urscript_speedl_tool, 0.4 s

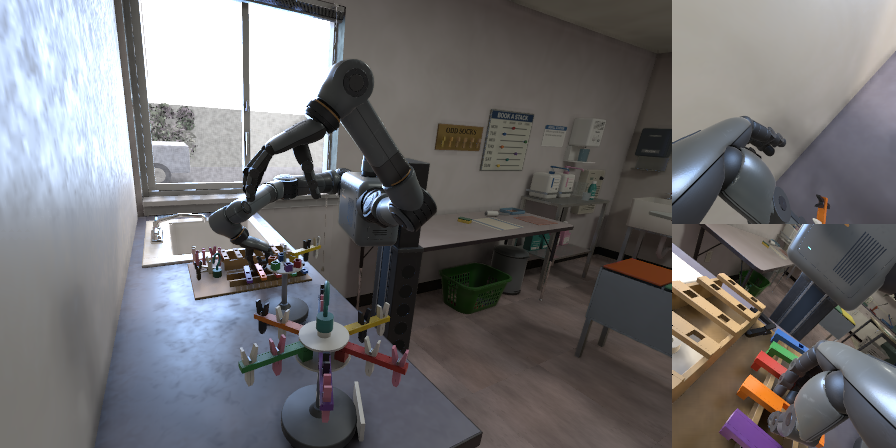R -237 490 1067, 6 100 3, 90 -7 43, 16, tips 16 30 124, 25 63 125, 6 63 125, -13 40 66. L -88 121 601, 0 100 0, 97 0 25, 96, tips 17 13 122, 29 -106 123, 6 -107 125, -18 -107 121. Base. Camera 535, 2 28 96, 100 -6 0

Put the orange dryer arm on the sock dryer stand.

speedl(in_tool([0.000, 0.000, 0.000, 0.00, 0.00, 0.00]), a=5) # right
rq_move(255) # right
set_thumb([0.005, 0.044, -0.016]) # right
set_index([-0.003, -0.020, -0.007]) # right
set_middle([0.000, -0.017, -0.009]) # right
set_ring([0.001, 0.000, -0.006]) # right
speedl(in_tool([0.000, 0.000, 0.000, 0.00, 0.00, 0.00]), a=5) # left
rq_move(0) # left
set_thumb([0.000, 0.000, 0.000]) # left
set_index([0.000, 0.000, 0.000]) # left
set_middle([0.000, 0.000, 0.000]) # left
set_ring([0.000, 0.000, 0.000]) # left
set_base([0.000, 0.000, 0.000])
